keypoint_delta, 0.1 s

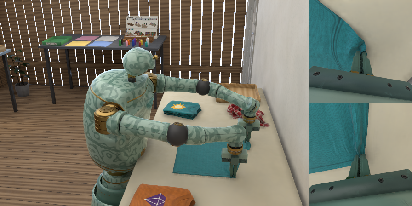R 339 905 1248, 1 100 0, 99 -1 -16, 3. L 480 905 1544, -1 100 0, 99 1 -16, 3. Base. Camera 919, -1 40 92, 100 3 0

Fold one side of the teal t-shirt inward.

R499502500506500500497500501 L498500500497500502506501501 B500500500
